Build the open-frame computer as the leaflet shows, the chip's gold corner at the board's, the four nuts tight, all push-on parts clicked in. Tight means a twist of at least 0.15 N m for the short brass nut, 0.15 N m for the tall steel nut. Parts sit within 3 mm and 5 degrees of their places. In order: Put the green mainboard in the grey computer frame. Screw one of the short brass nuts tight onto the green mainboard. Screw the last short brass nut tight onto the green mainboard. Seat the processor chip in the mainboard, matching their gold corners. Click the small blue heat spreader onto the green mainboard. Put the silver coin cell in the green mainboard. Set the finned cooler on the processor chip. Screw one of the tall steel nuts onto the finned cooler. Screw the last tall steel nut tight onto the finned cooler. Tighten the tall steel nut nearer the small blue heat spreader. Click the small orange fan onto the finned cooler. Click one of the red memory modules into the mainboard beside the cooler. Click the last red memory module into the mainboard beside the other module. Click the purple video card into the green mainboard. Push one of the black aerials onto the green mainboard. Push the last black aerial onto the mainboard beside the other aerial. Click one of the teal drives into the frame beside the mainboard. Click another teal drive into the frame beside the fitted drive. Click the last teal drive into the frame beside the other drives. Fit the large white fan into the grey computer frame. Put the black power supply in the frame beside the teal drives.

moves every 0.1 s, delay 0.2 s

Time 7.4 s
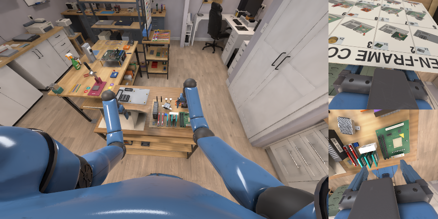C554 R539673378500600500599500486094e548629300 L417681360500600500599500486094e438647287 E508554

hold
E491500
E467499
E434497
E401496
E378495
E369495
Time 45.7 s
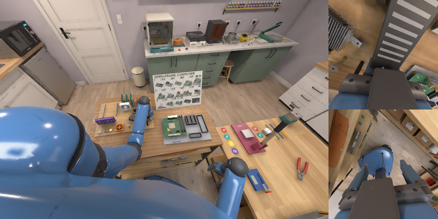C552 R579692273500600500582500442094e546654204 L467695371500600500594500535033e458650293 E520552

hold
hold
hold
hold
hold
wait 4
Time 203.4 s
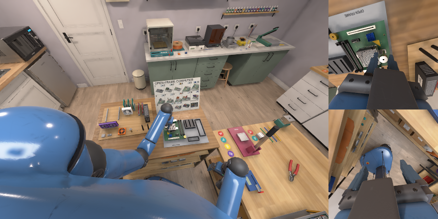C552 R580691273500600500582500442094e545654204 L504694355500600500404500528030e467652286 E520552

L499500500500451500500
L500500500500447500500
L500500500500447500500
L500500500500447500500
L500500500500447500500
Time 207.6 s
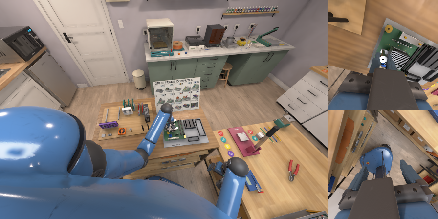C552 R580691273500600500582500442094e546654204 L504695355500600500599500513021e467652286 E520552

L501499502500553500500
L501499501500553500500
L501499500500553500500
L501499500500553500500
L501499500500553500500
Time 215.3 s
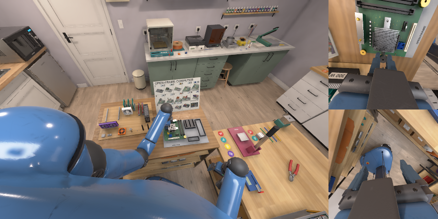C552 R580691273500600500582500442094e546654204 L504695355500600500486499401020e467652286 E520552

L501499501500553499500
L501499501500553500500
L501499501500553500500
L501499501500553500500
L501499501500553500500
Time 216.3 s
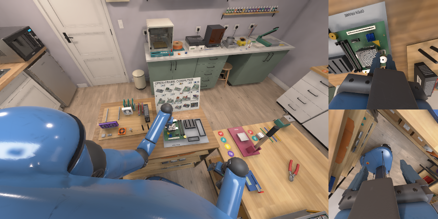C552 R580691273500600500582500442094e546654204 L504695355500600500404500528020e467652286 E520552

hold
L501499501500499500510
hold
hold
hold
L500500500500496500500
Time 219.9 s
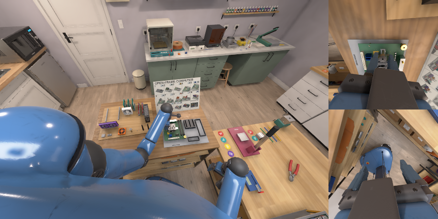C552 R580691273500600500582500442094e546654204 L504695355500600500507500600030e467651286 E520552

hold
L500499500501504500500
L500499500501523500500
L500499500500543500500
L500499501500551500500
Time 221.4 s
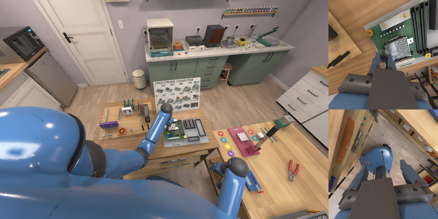C552 R580691273500600500582500442094e546654204 L504695355500600499571500429021e467652286 E520552

L502499501500553499500
L502499501500553500500
L502499501500553500500
L502499501500553499500
L502499500500552499500
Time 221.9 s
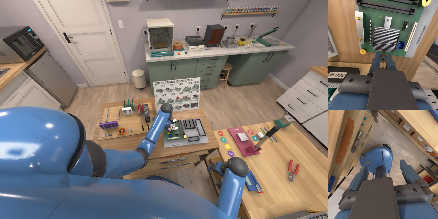C552 R580691273500600500582500442094e546654204 L504695355499600500486499401021e468652286 E520552

L501499500500552500500
L501499501500553500500
L501499501500553500500
L501499501500553500500
L501499501500553500500
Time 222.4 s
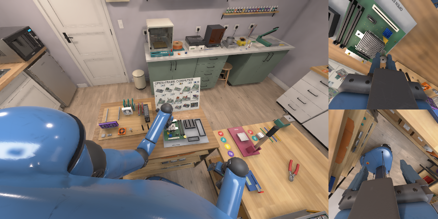C552 R580691273500600500582500442094e546654204 L504695355500600500405500469020e467652286 E520552

L501499501500549500500
L501499501500530500500
L501499501500510500500
hold
hold
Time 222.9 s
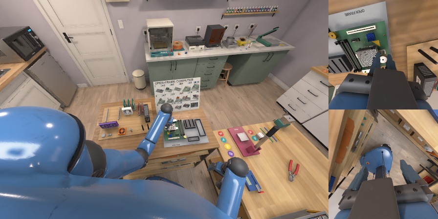C552 R580691273500600500582500442094e546654204 L504695355500600500404500526020e467652286 E520552

L501499501500500500512
hold
hold
hold
hold
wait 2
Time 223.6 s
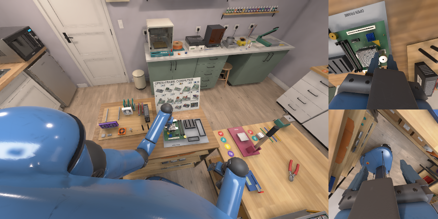C552 R580691273500600500582500442094e545654204 L504694355500600500404500527032e467652286 E520552

hold
hold
L500493500
L499485500500499499503
L494479500501494499500
L485477500502487499500
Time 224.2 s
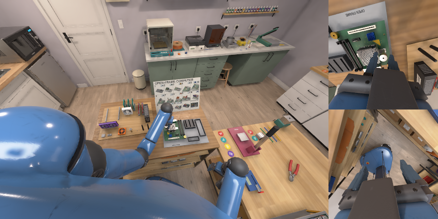C552 R580691273500600500582500442094e545654204 L504691355500600500403500526032e467651286 E520552

L472485500502476499500
L461495499502466498500
L454500499501460498500
L452501499500458499500
L452501499500458499500
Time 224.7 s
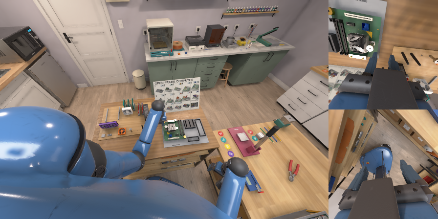C552 R580691273500600500582500442094e546654204 L484685355502600504406503467035e461653282 E520552

L452501500500458499500
L452501500500458499500
L451502499499458500500
L451503499499458500500
L453505499499460499500
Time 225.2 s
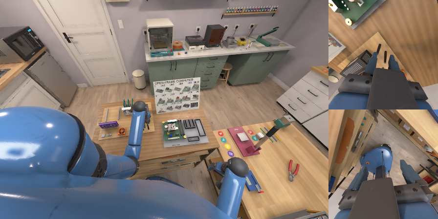C552 R580691273500600500582500442094e545654204 L460686355501600505453505412035e455655277 E520552

L461506499498467500500
L471507499498474500500
L481506499499482500500
L486505500499488500500
L484507500498487500500
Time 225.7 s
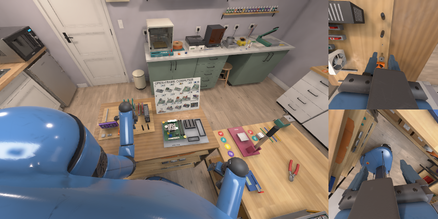C552 R580691273500600500582500442094e546654204 L441689354500600502510502401035e451655277 E520552

L481510499498484500500
L484511499499486501500
L490511500500491501500
L495507500500495500500
hold
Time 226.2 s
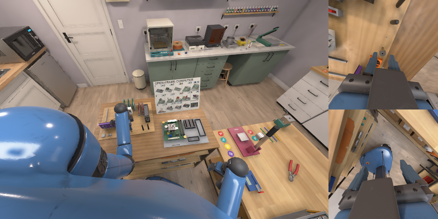C552 R580691273500600500582500442094e546654204 L432695354500600500534500406035e450654278 E520552

hold
hold
hold
L500504499
L500509499500501500500
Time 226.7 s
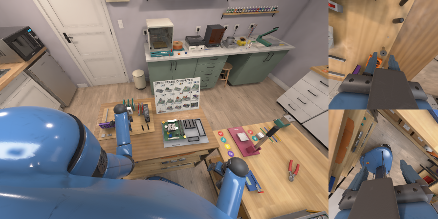C552 R580691273500600500582500442094e546654204 L432695354500600500535500406035e450654278 E520552

L500514500
L500517500
L501515500
L500510500
L500505500
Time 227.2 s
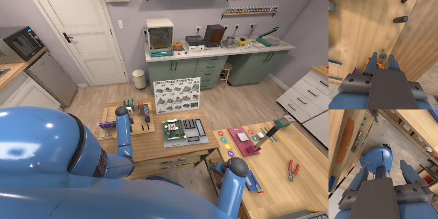C552 R580691273500600500582500442094e545654204 L432703354500600500534500406035e450655277 E520552

hold
hold
L500499500500500500465
hold
hold
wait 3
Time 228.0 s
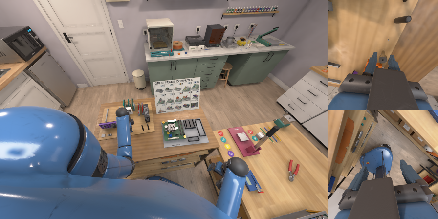C552 R580691273500600500582500442094e546654204 L432704354500600500534500406021e450655277 E520552

hold
hold
L500493500
L501485500500499500500
L504475500501495500500
L510466501502490500500
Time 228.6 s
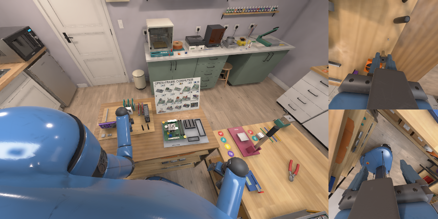C552 R580691273500600500582500442094e546654204 L432699354500600500536500407021e450655277 E520552

L521462503507479500500
L531463504511468499500
L536467503510463496500
L538472503508461493500
L539479503506460491500
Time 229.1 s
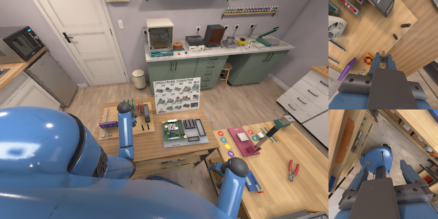C552 R580691273500600500582500442094e546654204 L445681355499599514573511433021e452655275 E520552

L540487503503459490500
L540493502500459489500
L540497502499460489500
L540499501498460490500
L540500501498460490500
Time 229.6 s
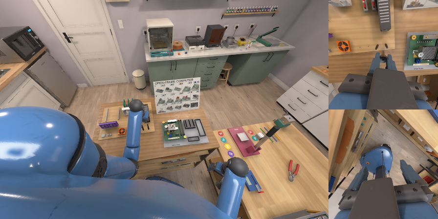C552 R580691273500600500582500442094e546654204 L467674357502598519600497505021e456655276 E520552

L540499502498460490500
L540499501497459490500
L540499501496459490500
L539500501496460491500
L539499501496460491500
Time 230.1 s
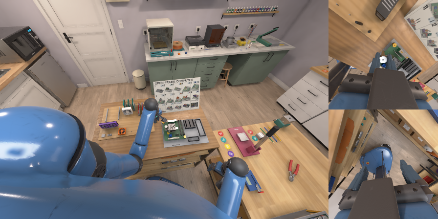C552 R580691273500600500582500442094e546654204 L492674357506598517559483579021e462653281 E520552

L539499501496459492500
L539499501495459493500
L539499501494459493500
L539500501494459494500
L538502500494461496500
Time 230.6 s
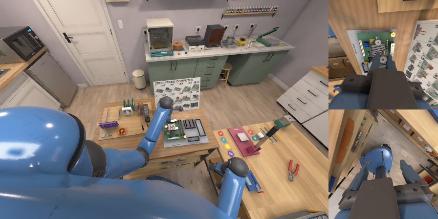C552 R580691273500600500582500442094e545654204 L514674358507599512483489598021e470650289 E520552

L531510499493467499500
L523520499492474502500
L512527499493485503500
L503529499495495503500
L499524499497499502500
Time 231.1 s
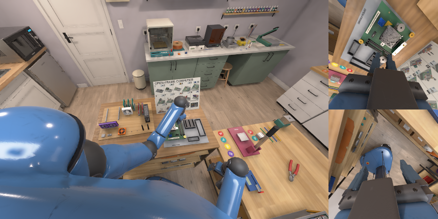C552 R579691273500600500582500442094e545654204 L526682358502600502440499580021e479645295 E520552

L499516499
L499508499
L500501500
L500499500
hold
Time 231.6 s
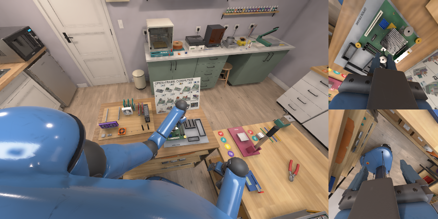C552 R580691273500600500582500442094e546654204 L527690358500600500440500580021e479646295 E520552

L500500500
L500503501
L499506501
L499506500
L500505500
L500504500
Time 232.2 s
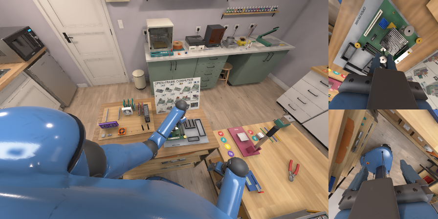C552 R580691273500600500582500442094e545654204 L526692358500600500440500580021e479646295 E520552

L500503500
L500504500
L500504500
L500502500
hold
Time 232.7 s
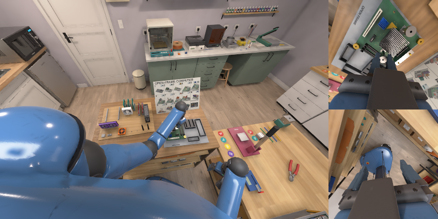C552 R580691273500600500582500442094e546654204 L526694358500600500440500580021e479646295 E520552

hold
L500502500500523500500
L500502500500546500500
L500502500500553500500
L500502500500554500500
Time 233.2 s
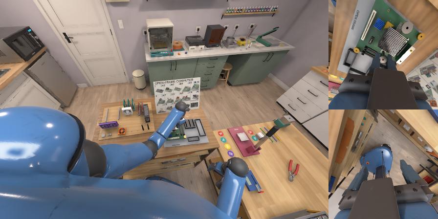C552 R580691273500600500582500442094e546654204 L526694358500600500480500598021e479646295 E520552

L500502500500554500500
L500502500500554500500
L500502500500554500500
L500502500500554500500
L500502500500554500500
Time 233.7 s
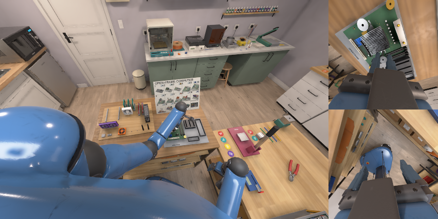C552 R580691273500600500582500442094e546654204 L526694358500600500566500575021e479646295 E520552

L500502500500554500500
L500502500500554500500
L500501500500554500500
L500501500500554500500
L500501500500555500500
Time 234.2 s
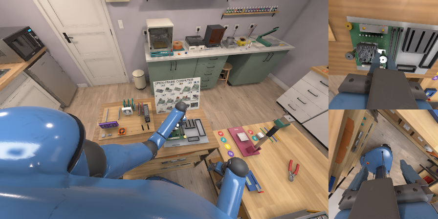C552 R580691273500600500582500442094e546654204 L527694358500600500596500471021e479646294 E520552

L500501500500554500500
L500501500500554500500
L499501500500554500500
L499501500500553501500
L499501500500553501500
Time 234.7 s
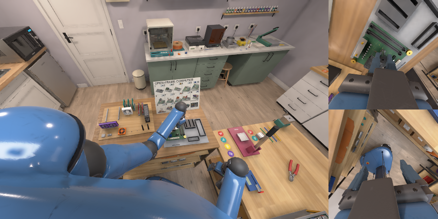C552 R580691273500600500582500442094e545654204 L526694358500600500523500403021e479646294 E520552

L500501500500554500500
L499501500500553500500
L499501500500553500500
L499501500500553500500
L500501500500554500500
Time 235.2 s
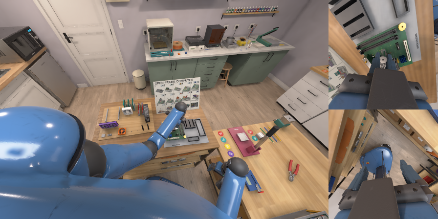C552 R580691273500600500582500442094e545654204 L526694358500600500428500430021e479646294 E520552

L500501500500554500500
L500501501500553500500
L500501501500553500500
L500501501500550500500
L500501501500531500500
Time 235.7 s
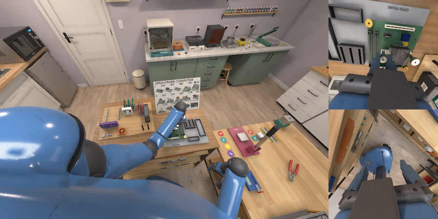C552 R580691273500600500582500442094e546654204 L527694358500600500401500516021e479646295 E520552

hold
hold
hold
L500501501500500500510
hold
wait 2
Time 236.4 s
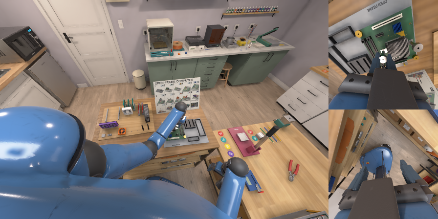C552 R580691273500600500582500442094e546654204 L526694358500600500410500543021e479646295 E520552

hold
L500500500
L500499499500487500500
L500499499500466500500
L500500500500452500500
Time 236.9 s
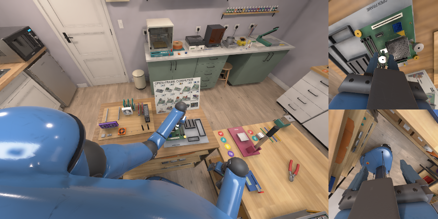C552 R580691273500600500582500442094e545654204 L526695358500600500404500527031e479646294 E520552

L500500500500448500500
L500500500500447500500
L500500500500447501500
L500500500500447501500
L500499500500447500500
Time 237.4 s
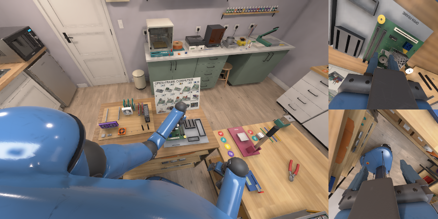C552 R580691273500600500582500442094e546654204 L526695358500600500419500441031e479646294 E520552

L500499500500447500500
L500500500500447500500
L500500500500447500500
L499500499500447500500
L500500499500447500500
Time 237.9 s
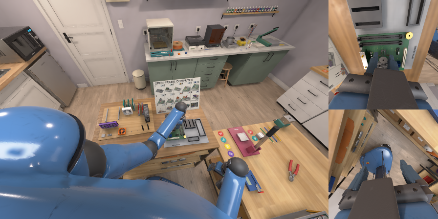C552 R580691273500600500582500442094e546654204 L527695358500600500508500400031e479646295 E520552

L500500500500447500500
L500499500500447500500
L500499500500447500500
L500500500500447500500
L500500500500447500500
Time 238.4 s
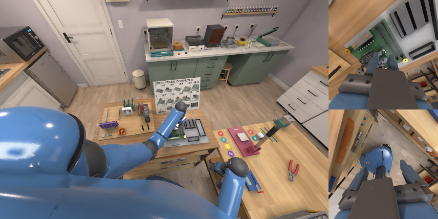C552 R580691273500600500582500442094e545654204 L526695358500600500594500465031e479646294 E520552

L500500500500448500500
L500500500500447500500
L500500500500447500500
L500500500500447500500
L500499500500447500500
